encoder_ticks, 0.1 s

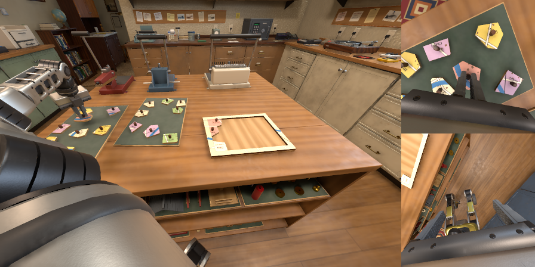R joints 152 40 -109 108 -40 99 -116, 305 -153 331, 0 0 -100, 0 -100 0, 110. L joints 121 102 -109 51 68 -84 -135, 178 805 59, -2 26 -96, 100 9 0, 10. Torso joints 297. Base. Head 38 41. Camera 106 52 399, 59 47 -66, 62 -78 0
3772,2506,811,3275,1593,3178,726,110,3425,3214,805,2633,2816,1096,509,10,297,0,0,2048,2484,2515

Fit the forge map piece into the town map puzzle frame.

3772,2506,811,3275,1593,3178,726,110,3410,3244,854,2759,2787,1031,583,0,297,0,0,2048,2484,2515
